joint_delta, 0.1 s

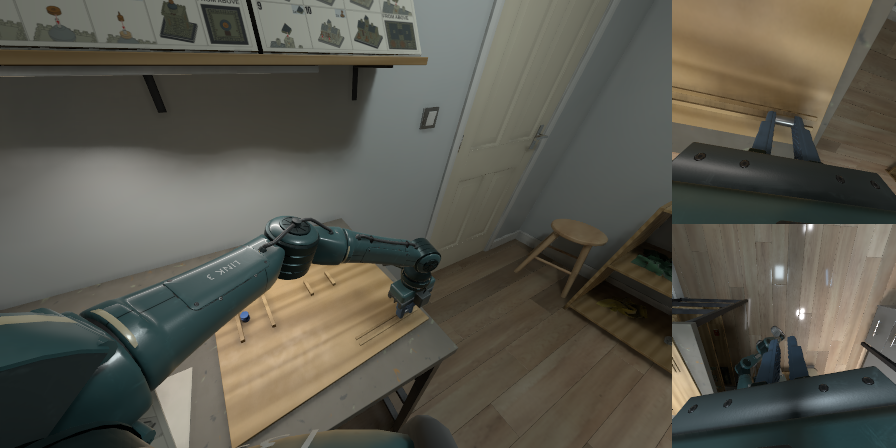R joints 100 102 -83 119 -84 105 -132, 286 -467 281, 0 -1 -100, -50 -87 1, 12. L joints 77 -3 -106 52 89 -71 -74, 522 -28 29, 0 1 -100, 76 -65 -1, 24. Torso joints 437. Base. Camera 112 29 582, 77 27 -58, 33 -94 0

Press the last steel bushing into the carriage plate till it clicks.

R501500502500501502500500 L525510493528518494512491 T499 B500500500
